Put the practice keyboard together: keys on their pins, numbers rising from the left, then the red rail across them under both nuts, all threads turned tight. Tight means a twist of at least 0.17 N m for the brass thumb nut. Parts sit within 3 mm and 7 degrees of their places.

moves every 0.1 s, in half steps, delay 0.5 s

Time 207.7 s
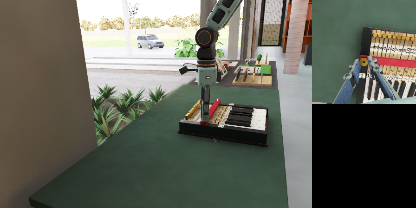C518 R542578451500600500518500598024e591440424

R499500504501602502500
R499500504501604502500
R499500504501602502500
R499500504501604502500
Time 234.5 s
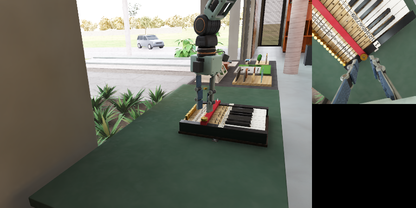C518 R541569451499600499562499421035e581438402

B507485500
B508481500
B509478500
B511474500
B512471500
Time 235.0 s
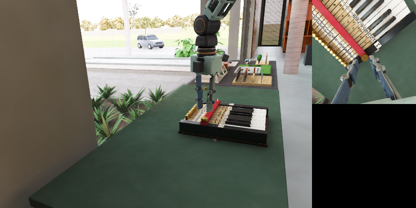C518 R542569453499600499562499421035e581438404

B513469500
B514467500
B515465500
B515464500
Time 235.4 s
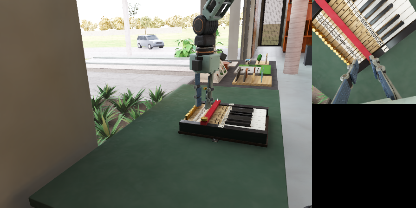C518 R542569463499600499562499421035e582438416

B515463500
B515463500
B516462500
B516463500
